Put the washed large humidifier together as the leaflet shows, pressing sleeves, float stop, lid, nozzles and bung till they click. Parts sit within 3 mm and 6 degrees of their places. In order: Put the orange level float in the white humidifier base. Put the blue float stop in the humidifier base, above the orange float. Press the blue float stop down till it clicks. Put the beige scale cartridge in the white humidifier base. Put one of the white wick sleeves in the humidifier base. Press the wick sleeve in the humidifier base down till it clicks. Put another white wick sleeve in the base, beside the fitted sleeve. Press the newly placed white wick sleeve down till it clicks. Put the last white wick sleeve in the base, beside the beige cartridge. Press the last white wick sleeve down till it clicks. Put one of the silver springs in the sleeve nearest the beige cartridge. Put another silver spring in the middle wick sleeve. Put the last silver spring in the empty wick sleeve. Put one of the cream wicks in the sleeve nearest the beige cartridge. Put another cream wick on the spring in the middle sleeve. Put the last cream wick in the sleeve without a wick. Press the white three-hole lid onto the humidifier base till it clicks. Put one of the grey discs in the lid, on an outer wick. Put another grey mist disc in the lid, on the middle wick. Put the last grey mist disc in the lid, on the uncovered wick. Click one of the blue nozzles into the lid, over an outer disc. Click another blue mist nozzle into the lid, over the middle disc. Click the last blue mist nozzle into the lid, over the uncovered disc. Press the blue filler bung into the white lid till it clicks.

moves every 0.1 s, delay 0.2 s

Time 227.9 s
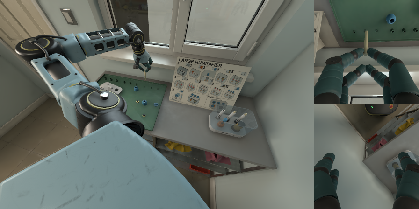C552 R605564245500600500442500581112t519434631i519566631m481566631r481434631e593511169 L484590392512593535406500534003t518507631i519488632m481493631r481504631e417538324 E554552

L565498466500514500500
L564498466500514499500
L565498465500513499500
L564498465500513499500
L565498465500514499500
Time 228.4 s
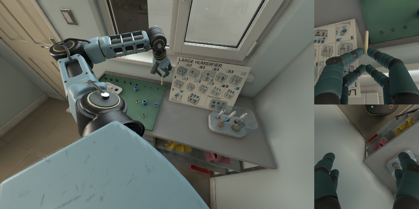C552 R605564245500600500442500581112t519434631i519566631m481566631r481434631e593511169 L512590379519593532414500551003t518507631i519488632m481493631r481504631e427544335 E554552

L565498466500514499500e553519523
L564498466500514499500e557517519
L564497466500514500500
L564498465500514500500
L564498465500514499500
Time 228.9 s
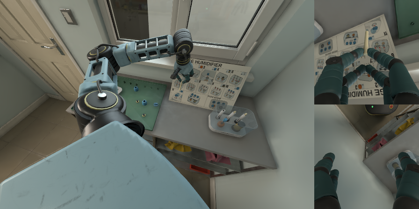C552 R604564245500600500442500581112t519434631i519566631m481566631r481434631e593511169 L539589365525593527426500567003t518507631i519488632m481493631r481504631e447552345 E554552

L564498465500513499500
L564498465500513499500
L564497465501513499500
L563498465501514499500
L563498466501514499500
